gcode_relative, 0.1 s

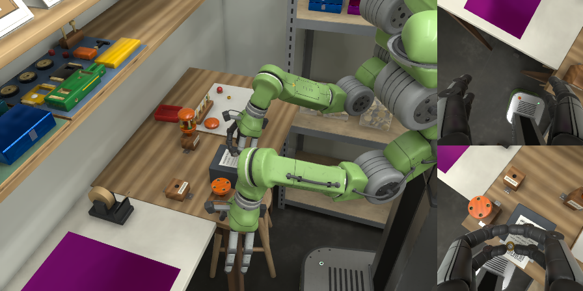R 475 18 141, 39 17 -91, 42 -91 1, 0, tips 18 -8 130, 18 5 130, -18 13 130, -18 -13 130. L 431 343 151, 25 7 -97, 26 -96 0, 126, tips 18 74 147, 18 -74 147, -18 -74 147, -18 74 147. Base. Camera 304 907 979, 18 -73 -66, -98 -18 -7

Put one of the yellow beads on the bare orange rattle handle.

T1 G91 G1 X-3.6 Y15.9 Z1.9 A0.2 B0.4 C2.2 S0.3
